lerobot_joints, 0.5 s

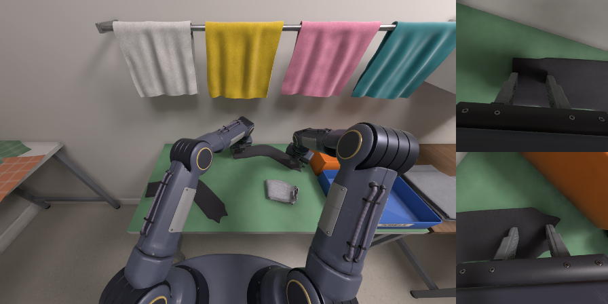R joints -4 37 -19 86 -29 40 50, 577 -355 24, 26 -23 -94, -67 -74 0, 44. L joints -28 70 -1 45 -31 63 51, 661 -55 24, 30 6 -95, 20 -98 0, 44. Torso joints 386. Base. Head 0 45. Camera 55 -1 622, 70 0 -71, 0 -100 0
{"right_j1.pos": -4.3, "right_j2.pos": 37.1, "right_j3.pos": -19.2, "right_j4.pos": 86.3, "right_j5.pos": -28.9, "right_j6.pos": 39.5, "right_j7.pos": 50.0, "right_grip.pos": 40, "left_j1.pos": -28.4, "left_j2.pos": 70.0, "left_j3.pos": -1.4, "left_j4.pos": 45.1, "left_j5.pos": -31.3, "left_j6.pos": 62.8, "left_j7.pos": 50.7, "left_grip.pos": 40, "t1.pos": 385.8, "forward.pos": 0.0, "left.pos": 0.0, "turn_left.pos": 0.0, "pan.pos": 0.1, "tilt.pos": 45.1}

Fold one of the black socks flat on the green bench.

{"right_j1.pos": -4.1, "right_j2.pos": 38.1, "right_j3.pos": -19.3, "right_j4.pos": 86.3, "right_j5.pos": -28.9, "right_j6.pos": 38.8, "right_j7.pos": 50.3, "right_grip.pos": 30, "left_j1.pos": -28.2, "left_j2.pos": 70.7, "left_j3.pos": -1.6, "left_j4.pos": 45.4, "left_j5.pos": -31.4, "left_j6.pos": 61.9, "left_j7.pos": 50.9, "left_grip.pos": 31, "t1.pos": 385.7, "forward.pos": -0.1, "left.pos": 0.1, "turn_left.pos": 0.0, "pan.pos": 0.1, "tilt.pos": 45.1}
